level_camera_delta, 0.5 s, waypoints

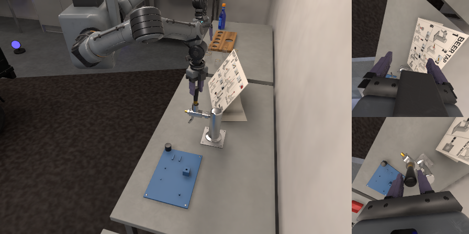R 91 660 980, 0 100 0, 81 0 59, 38. L 154 590 1427, 11 99 -11, 99 -11 2, 94. Base. Camera 942, -1 64 76, 100 1 0

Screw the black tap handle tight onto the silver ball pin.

R500500500500466500462 L500500500 B500500500
